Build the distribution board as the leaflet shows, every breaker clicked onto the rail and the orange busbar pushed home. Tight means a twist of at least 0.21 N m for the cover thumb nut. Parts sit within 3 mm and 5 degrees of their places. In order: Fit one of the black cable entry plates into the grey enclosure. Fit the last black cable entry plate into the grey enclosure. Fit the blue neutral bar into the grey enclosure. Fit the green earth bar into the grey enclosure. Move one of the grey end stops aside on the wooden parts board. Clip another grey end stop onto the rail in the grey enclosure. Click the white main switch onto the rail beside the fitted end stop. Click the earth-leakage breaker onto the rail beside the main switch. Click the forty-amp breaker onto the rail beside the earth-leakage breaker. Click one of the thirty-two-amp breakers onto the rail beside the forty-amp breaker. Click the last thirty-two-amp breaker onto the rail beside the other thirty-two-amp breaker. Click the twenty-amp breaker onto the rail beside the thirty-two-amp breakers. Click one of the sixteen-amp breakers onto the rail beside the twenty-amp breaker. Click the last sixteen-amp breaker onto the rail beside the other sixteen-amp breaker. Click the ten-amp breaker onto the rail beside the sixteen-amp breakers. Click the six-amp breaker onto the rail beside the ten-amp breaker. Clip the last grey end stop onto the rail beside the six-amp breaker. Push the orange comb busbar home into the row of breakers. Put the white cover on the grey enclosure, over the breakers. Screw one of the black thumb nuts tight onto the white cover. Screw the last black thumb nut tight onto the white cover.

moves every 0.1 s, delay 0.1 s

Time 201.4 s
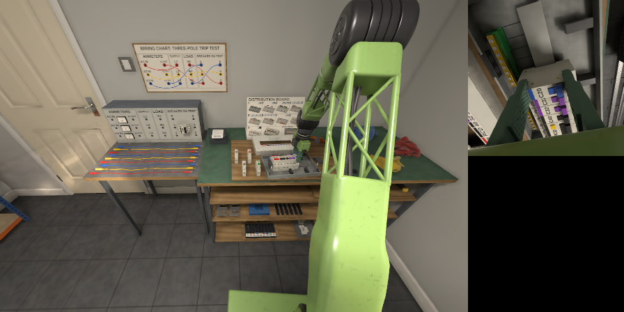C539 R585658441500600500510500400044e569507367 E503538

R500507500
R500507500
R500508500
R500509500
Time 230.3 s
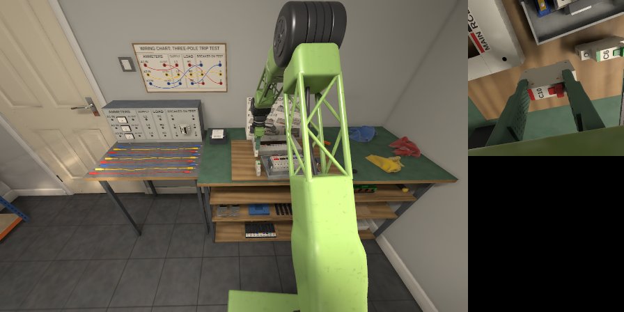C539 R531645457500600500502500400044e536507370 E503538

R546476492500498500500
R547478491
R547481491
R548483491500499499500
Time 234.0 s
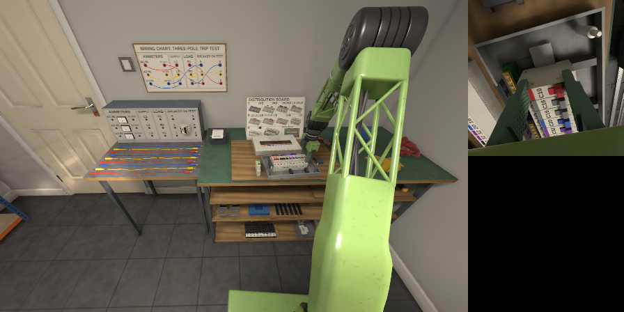C539 R598659443501600500510500400044e577510369 E503538

R500505500
R500502500
R500500500
R500498500
R500497500
hold
hold
R500500500
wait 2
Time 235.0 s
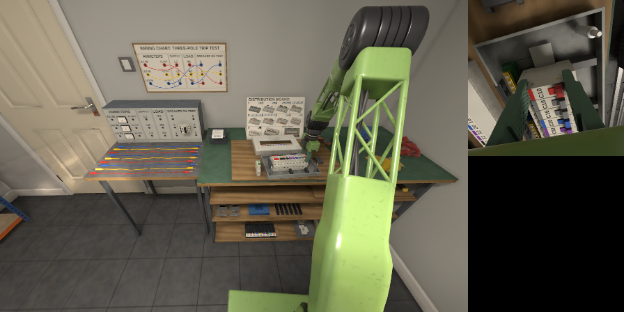C539 R598659443500600500510500400044e577509368 E503538

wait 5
R500500500500500500511
hold
hold
hold
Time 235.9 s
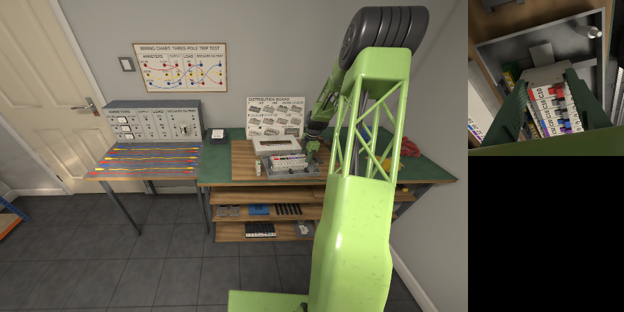C539 R598659443500600500510500400055e577509368 E503538

R500498500
R500491500
R499483500
R496476499
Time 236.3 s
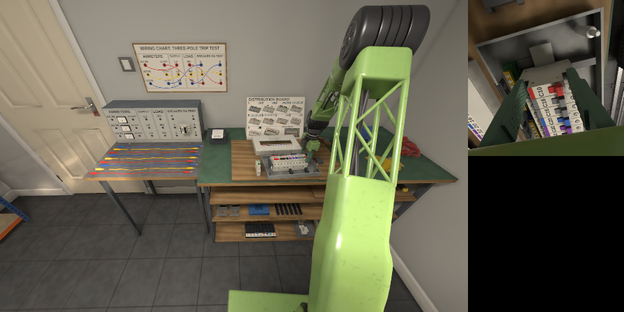C539 R598657443500600500510500400055e577509367 E503538

R490474498
R476476496500501500500
R463480494
R454485492500502500500
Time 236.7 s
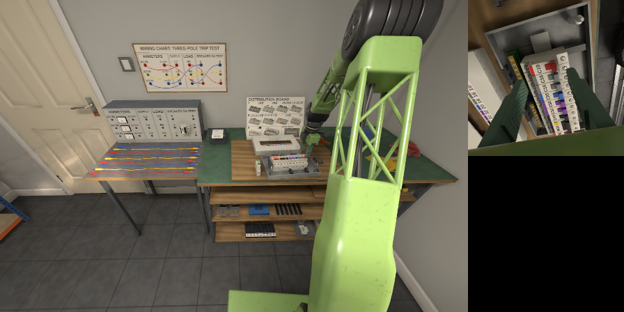C539 R593647442500600500509500400055e572503361 E503538

R452489491
R450493491500502500500
R450495492
R449497491499502501500
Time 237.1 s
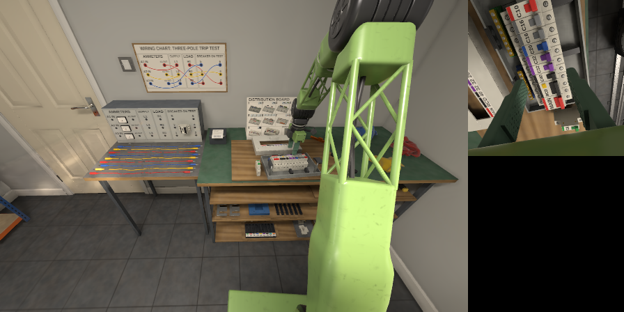C539 R572642438501600501506501400055e560497356 E503538

R450499492
R450502491500502500500
R450505491500502500500
R453509492
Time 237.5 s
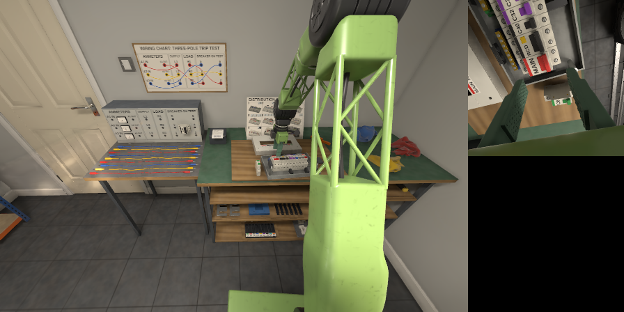C539 R550641434501600500504500400055e548495354 E503538

R459512493500501501500
R470515495
R481516497500501501500
R491514499
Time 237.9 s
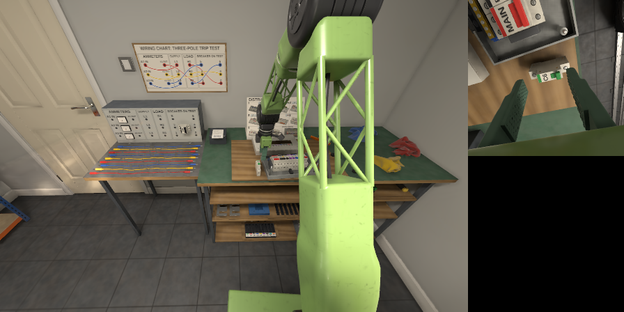C539 R533646432501600500502500400055e538496355 E503538

R497509500
R500506500
R500504500
hold
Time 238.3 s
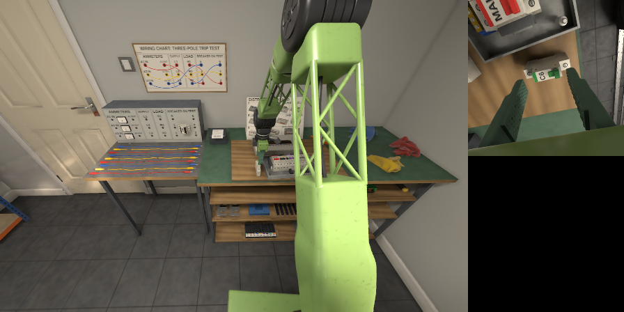C539 R531651431500600500501500400055e537498358 E503538

hold
R500502500500500500504
R500509500
R500516500
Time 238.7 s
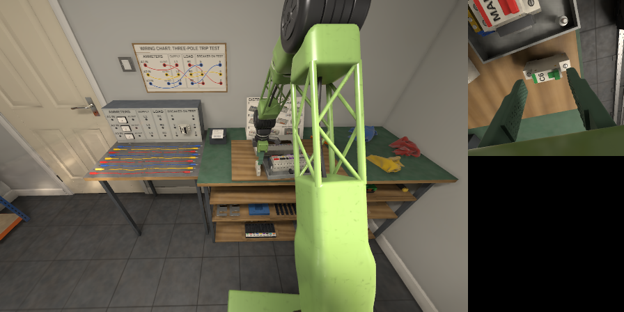C539 R531653431500600500501500400059e537499360 E503538

R500519500
R501518499
R501514500
R500509500
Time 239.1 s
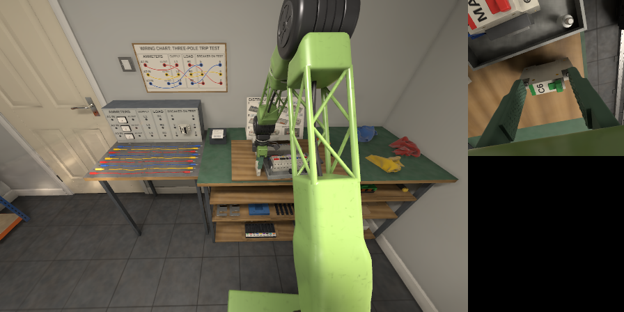C539 R531660431500600500501500400059e536502363 E503538

hold
hold
R500500500
hold
R500500500500500500470
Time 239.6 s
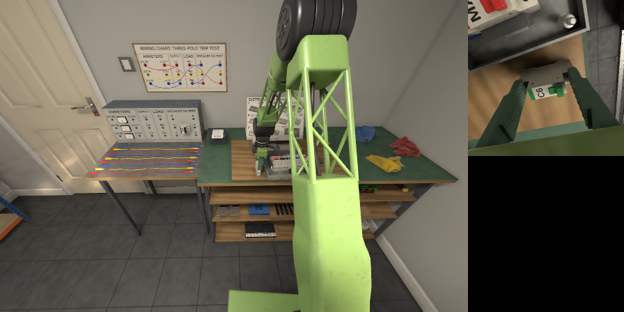C539 R531661431500600500501500400059e536503365 E503538

hold
hold
hold
hold
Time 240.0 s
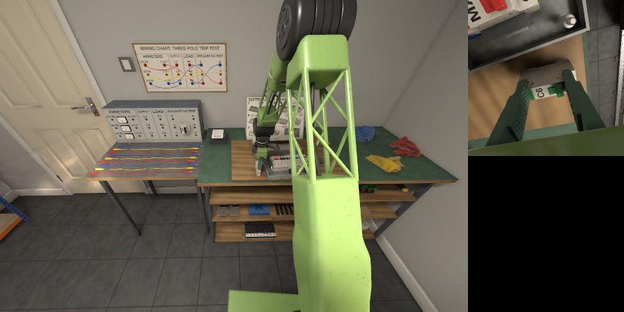C539 R531661431500600500501500400044e536503365 E503538

hold
R500499500
R500493500
R500485500
R500475500
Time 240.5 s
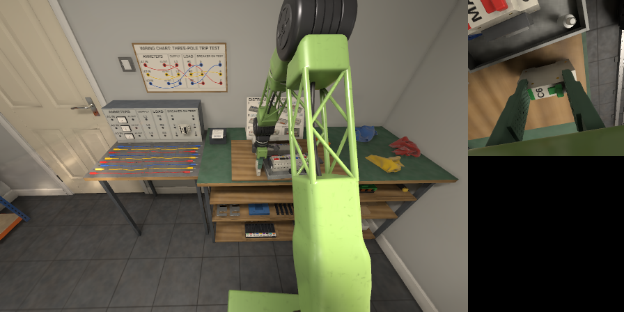C539 R531659431500600500501500400044e536502363 E503538

R500466500
R500460499
R500458500
R500463500
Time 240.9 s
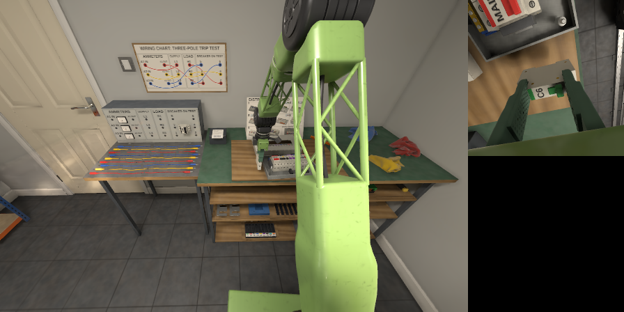C539 R531646431500600500501500400044e537496355 E503538

R500470500
R500478501
R500485500
R500493500
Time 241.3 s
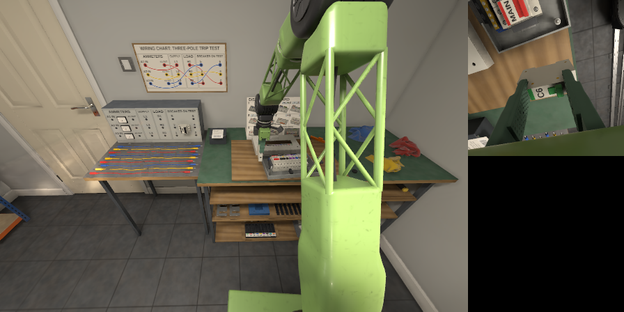C539 R531633431500600500501500400044e538491347 E503538

hold
hold
hold
B500500499
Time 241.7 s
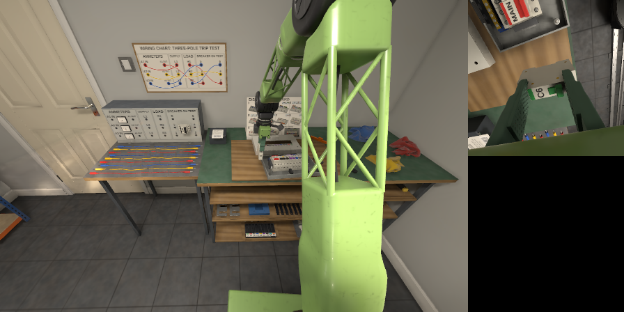C539 R531631431500600500501500400044e538490346 E503538

B500500489
B500501473
B500501455
B500501444
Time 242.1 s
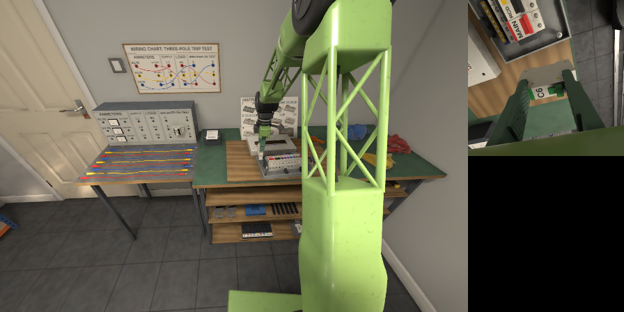C539 R531631431500600500501500400044e538490346 E503538

B500501442
B499501449
B499501462
B500501480
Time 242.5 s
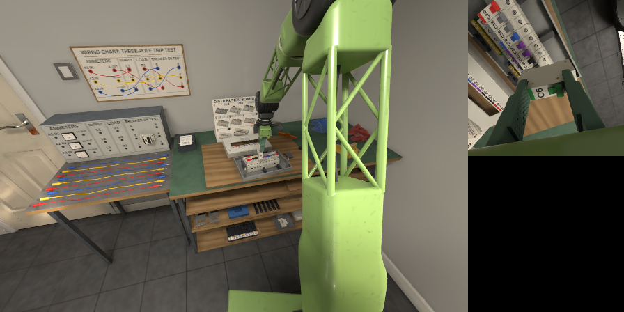C539 R531631431500600500501500400044e536490346 E503538

hold
hold
hold
hold
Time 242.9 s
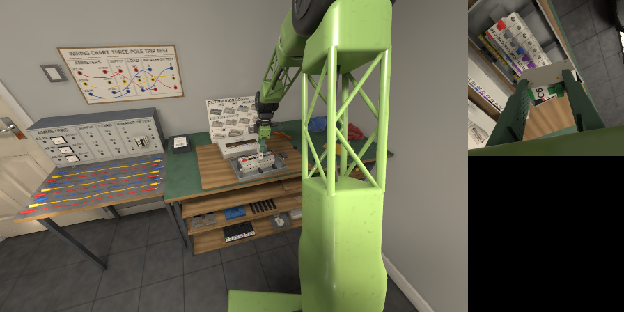C539 R531631431500600500501500400044e538490346 E503538

hold
R504494503500499500500
R510489507500497500500
R521489515500494500500
R530494523500491500500
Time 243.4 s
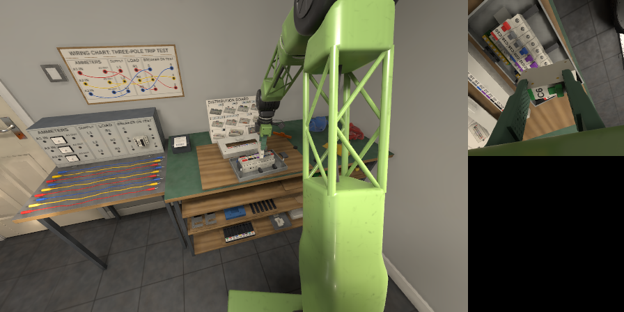C539 R534628433500600500505500400044e540490346 E503538

R536502528500489500500
R539510528500488500500
R538519528500488500500
R533526525500489500500
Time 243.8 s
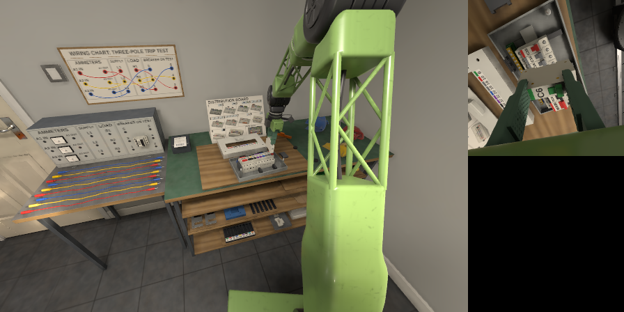C539 R547629444500600500519500402044e547494353 E503538

R526532520501492499500
R519536514501495499500
R510532508500497500500
R504526504500498500500
